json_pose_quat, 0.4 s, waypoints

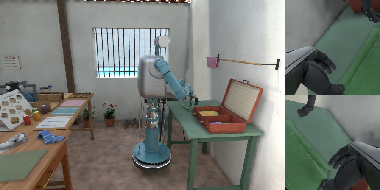R 448 -50 71, 0 0 -100, 96 27 0, 40, tips 15 19 124, 21 74 125, 4 74 125. L 464 151 71, 0 0 -100, -97 23 0, 40, tips 15 -20 124, 21 -74 125, 4 -74 125. Base. Camera -273 -1755 682, 9 96 -27, 100 -9 0
{"right": {"position": [0.448, -0.050, 0.071], "rotation": [0.002, 0.604, 0.797, -0.001], "gripper": 0.040, "thumb": [0.015, 0.019, 0.124], "index": [0.021, 0.074, 0.125], "middle": [0.004, 0.074, 0.125]}, "left": {"position": [0.464, 0.151, 0.071], "rotation": [0.002, -0.619, 0.785, -0.001], "gripper": 0.040, "thumb": [0.015, -0.020, 0.124], "index": [0.021, -0.074, 0.125], "middle": [0.004, -0.074, 0.125]}, "base": [0.000, 0.000, 0.000]}

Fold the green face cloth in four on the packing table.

{"right": {"position": [0.410, -0.046, 0.103], "rotation": [-0.001, 0.410, 0.912, -0.003], "index": [0.021, 0.075, 0.125], "middle": [0.004, 0.075, 0.125]}, "left": {"position": [0.468, 0.146, 0.103], "rotation": [0.003, -0.406, 0.914, -0.002], "thumb": [0.015, -0.019, 0.124], "index": [0.021, -0.075, 0.126]}}
